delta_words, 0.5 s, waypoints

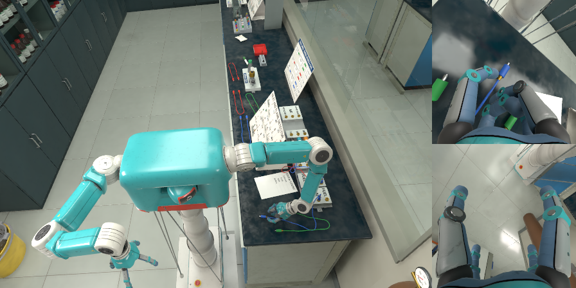R -355 936 321, 0 100 0, 100 0 3, 126, tips 0 -73 123, 72 0 123, 0 72 123, -72 0 123. L 164 1337 689, -70 70 14, -69 -72 13, 0, tips 0 -17 96, 20 0 123, 0 17 69, -20 0 123. Base. Camera 2226, -6 74 67, 100 8 0

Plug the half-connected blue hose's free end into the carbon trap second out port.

R right 0t500500500 L left 6 down 12 away 4 tipaway 0t500494489i501500500m500501510r500500500 B500500500
